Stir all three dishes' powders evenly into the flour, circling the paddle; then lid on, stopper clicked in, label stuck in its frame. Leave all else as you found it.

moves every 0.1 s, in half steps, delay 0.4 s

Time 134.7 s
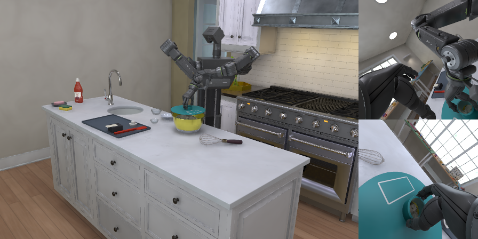C517 R517636769495600503437499422050t513509605i521571605m505572605r491535547l482535543e482541806 L536590756442581509581558489080t513511603i518411604m503410605r490411602l476412586e626551802

hold
hold
hold
Ri497480497m500482496r500501500
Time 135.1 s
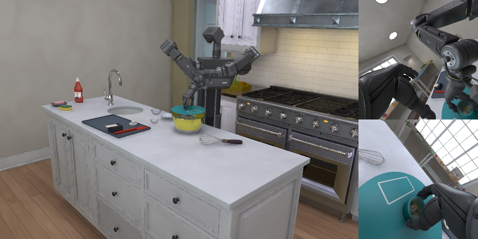C517 R518636769495600503438500421050t513509605i521571605m505572605r491535547l482535543e483541806 L536590756442581509581558489080t513511603i518411604m503410605r490411602l476412586e626551802

hold
hold
hold
hold
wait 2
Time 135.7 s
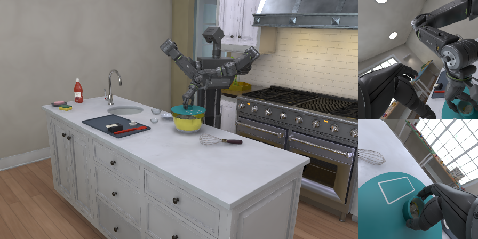C517 R518636769495600503438500421050t513509605i520571605m506572605r491536547l482535543e483541806 L536590756442581509581558489080t513511603i518411604m503410605r490411602l476412586e626551802

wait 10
R504510503
R504522503
R504530501
R504530501t502535490
R504530503
R504530503
R501530504
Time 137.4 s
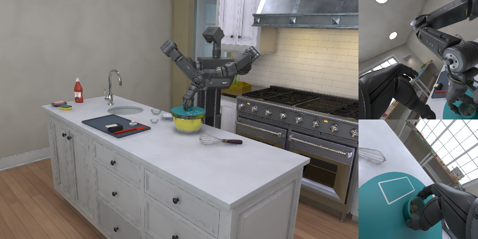C517 R518638769495600503438500421050t513509605i520571605m506572605r491536547l482535543e483542804 L536590756442581509581558489080t513511603i518411604m503410605r490411602l476412586e626551802

R501528504
R502526502
hold
hold
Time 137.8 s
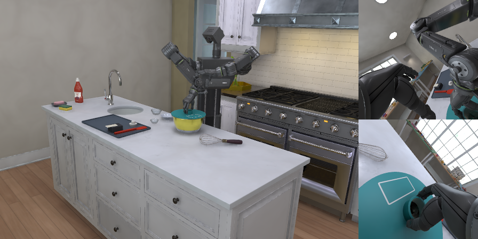C517 R518644769495600503438499421050t512509604i519571605m505572605r491536547l482535543e485546801 L536590756442581509581558489080t513511603i518411604m503410605r490411602l476412586e626551802

hold
hold
hold
R500512502t503523497i500489499m500490499
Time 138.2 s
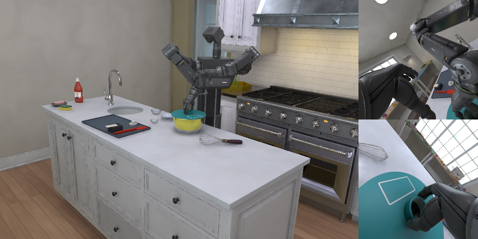C517 R519645769495600502438498422049t511509604i519570605m505572604r491536547l482535543e486547799 L536590756442581509580558489080t513511603i518411604m503410605r490411602l476412586e625551802

R502504502t501504500i500498500m500498500
R502500502t500499500i500501500m500501500
R504498503t501499500i500502500m500501500
R504494503t501499500i500502500m500502500
R503488504t501499500i500503500m500503500
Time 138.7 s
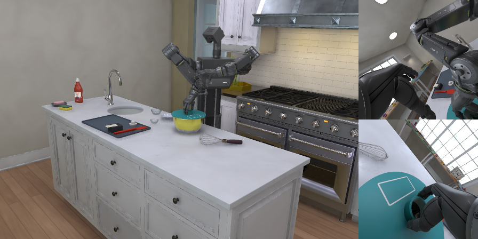C517 R519645769495600503438499422050t511508604i519570605m505572604r491536547l482535543e486547799 L536590756442581509580558489080t513511603i518411604m503410605r490411602l476412586e625551802

R501476504t501493499i500507500m500507500r500499502l500499502
R501460504t501490500i500509501m500511501r500499503l500499503
R502438502t501493500i500507500m500508501r500497504l501498503
R502428502m500502501r500499505l501499504
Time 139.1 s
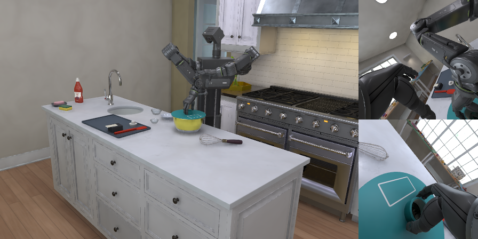C517 R519645768495600503438500421055t511505604i519572605m505573604r491536547l482535543e486547799 L536590755442581509581558489080t513511603i518411604m503410605r490411602l476412586e625551802

R504444503m500498500l500500503
R503472504t500501501r500501503l500500503
Rr500500502
hold
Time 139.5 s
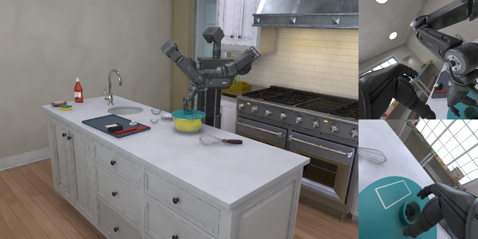C517 R519639769495600503438500421073t512496604i519581605m505584605r492534550l482534545e484543803 L536590756442581509580558489080t513511603i518411604m503410605r490411602l476412586e626551802

Rr500500501l500500501
Rt501500500r500500501
hold
R499498504
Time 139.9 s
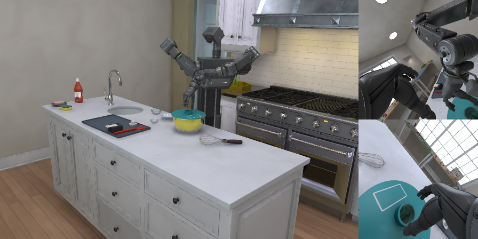C517 R519632769495600503438500421072t512497605i519582605m505582605r492534554l482533549e482539808 L536590756442581509580558489080t513511603i518411604m503410605r490411602l476412586e626551802

hold
hold
hold
hold
hold
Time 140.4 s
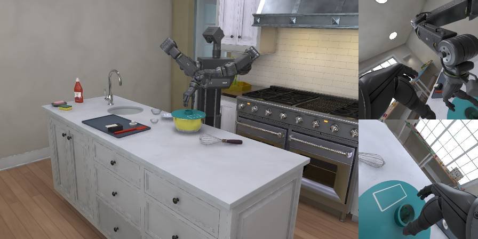C517 R519632769495600503438500421072t513497605i519582605m505582605r492534555l482533550e482539808 L536590756442581509581558489080t513511603i518411604m503410605r490411602l476412586e625551802

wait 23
R472504498500496500500t500503500i501494500m500495500
R438512494500494500500t500509500i501488500m500490500e449516534
R400520491498490498500t500511500i500487500m500488500e419530560
R378524490498488498500t500510499i500494500m500490500e407538578
R364528490498486498500t500503499i500496500m500495500e407544590
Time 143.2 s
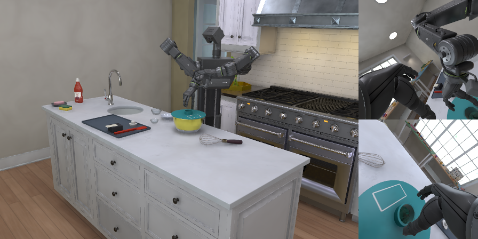C517 R519632769495600503438500421072t513497605i519582605m505582605r492534555l482533550e482539808 L536590756442581509581558489080t513511603i518411604m503410605r490411602l476412586e625551802

R359530495498484500500t500503500m500497500e425536593
R358532503498484500500t500503500i500497500m500498500e448518586
R359530511498484502500t500511499i499494500m500495499r500500498l501500498e470500573
R358530521498484502500t500502500i500499500m500499500r500499500l501500500e484490560
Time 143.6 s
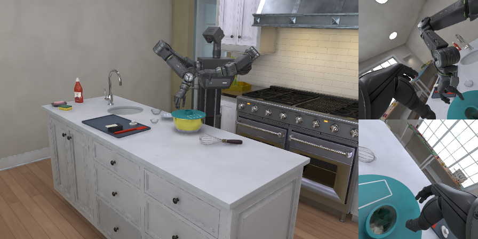C517 R504635767496600503442500418049t513508605i520569605m505569605r492534555l482533550e469544817 L536590756442581509580558489080t513511603i518411604m503410605r490411602l476412586e625551802

R359530529498484500500i500501500m500501500r500500501e489492551
R359530542498484500500r500500501e490496545
R362528550498484500500e486506545
R367528561498484500500
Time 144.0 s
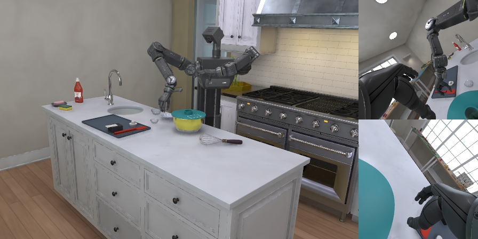C517 R475642766498600502452500412036t513515604i520564605m505564605r492534555l482533549e459548833 L536590756442581509580558489080t513511603i518411604m503410605r490411602l476412586e626551802

R372530568500484500500
R379528573500486500500
R387528574500486500500
R407524564500490500500
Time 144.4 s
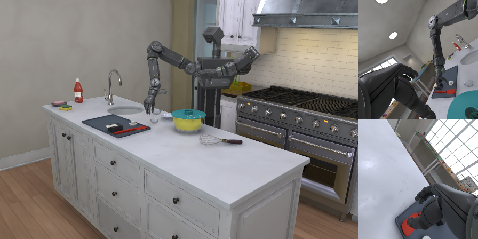C517 R450648773499600500461500408041t513512604i520566605m505566605r492534556l482533550e457547843 L536590756442581509580558489080t513511603i518411604m503410605r490411602l476412586e626551802

R426518553500492500500
R457510533
R482502516500498502500
hold
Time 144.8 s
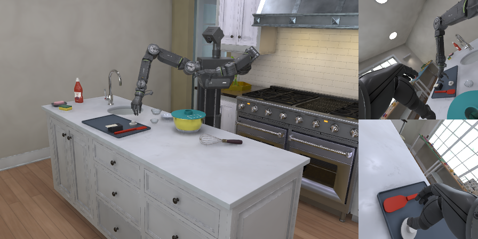C517 R428653785500600499470499404041t513512604i520566605m505566605r492534556l482533550e453552853 L536590756442581509580558489080t513511603i518411604m503410605r490411602l476412586e626551802

hold
hold
hold
R504520501
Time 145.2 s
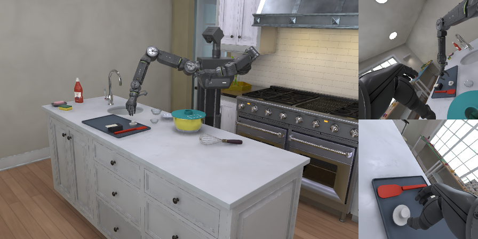C517 R420655791500600499473499404041t513512604i520566605m505566605r492534556l482533550e451557857 L536590756442581509581558489080t513511603i518411604m503410605r490411602l476412586e626551802

R504542499
R504560499
R504562499
R504556501
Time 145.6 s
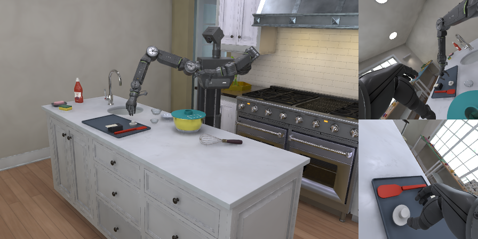C517 R420655791500600499473499404041t513512604i520566605m505566605r492534556l482533550e451557857 L536590756442581509580558489080t513511603i518411604m503410605r490411602l476412586e626551802

R504542503
R504524503
hold
hold
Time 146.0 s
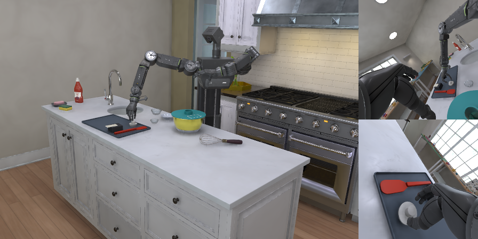C517 R421666790500600499473499404041t513512604i520566605m505566605r492534556l482533550e448565856 L536590756442581509581558489080t513511603i518411604m503410605r490411602l476412586e626551802

hold
Rt500503500i500498500m500498500
Rt500506500i500495500m500495500
hold
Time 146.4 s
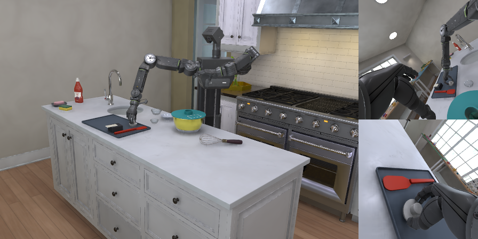C517 R421670790500600499473499404041t513512604i520566605m505566605r492534556l482533550e447570856 L536590756442581509580558489080t513511603i518411604m503410605r490411602l476412586e626551802

Rt500504500i500496500m500495500
Rt500504500i500496500m500496500
Rt500504500i500496500m500495500
Rt500504500i500496500m500496500
Rt500504500i500496500m500496500
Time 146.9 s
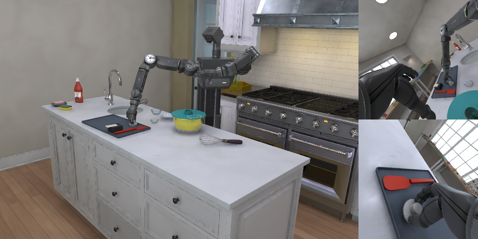C517 R421670790500600499473499404032t513517604i520562605m505562605r492534556l482533550e447570856 L536590756442581509581558489080t513511603i518411604m503410605r490411602l476412586e626551802

Rt500504500i500496500m500495500
Rt499499500i500496500m501500500
Ri500496500
Rt500502499i500501500m500499499
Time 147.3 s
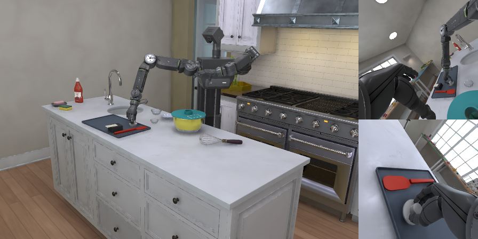C517 R421670790500600499473499404023t513521604i520558605m505557605r492534556l482533550e447570856 L536590756442581509581558489080t513511603i518411604m503410605r490411602l476412586e626551802

Rt501509498i500499499m500496499r500500499
Rt501510498m500495499r500500497l500500498
R502496502i499497499
R502478502t500508498i499496499m499494498l500500498
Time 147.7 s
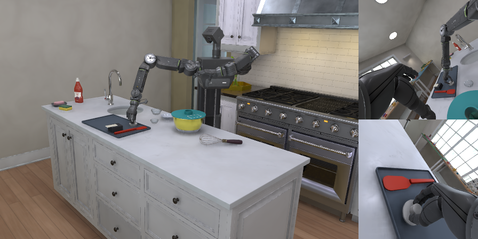C517 R421670790500600499473499404021t512520605i520553605m506556605r492534556l482533550e447570856 L536590756442581509580558489080t513511603i518411604m503410605r490411602l476412586e626551802

R506456503500498500500t500508498r500500498l501500498
R522430501500492500500t500509498r500500498
R545410496500484500500r500500498l500500498
R572408488500476500500t500510498r500500498l500500498
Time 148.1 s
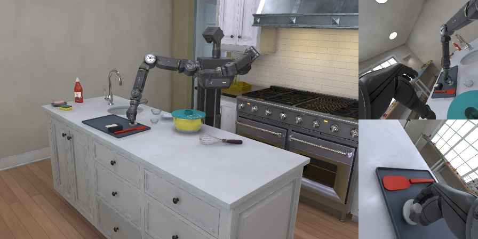C517 R421670790500600499473499404019t513523604i520554605m506556606r492534553l482533548e447570856 L536590756442581509581558489080t513511603i518411604m503410605r490411602l476412586e626551802

R593416482500468500500t501511497i499496499m500494498r500500498
R608428480500462498500t501512497i499495499m500493498r500500498l500501498
R614432479500458498500r500501498
R618436480500458498500m500493497
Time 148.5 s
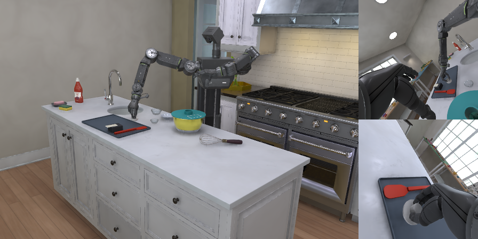C517 R424660789499600499477499403018t513523604i520553605m505555605r492533551l483533546e450560857 L536590756442581509581558489080t513511603i518411604m503410605r490411602l476412586e626551802

R618438478500458500500
R622442478500458498500
R624448478500456498500t500512497r500501499l500501499
R626458479500454498500
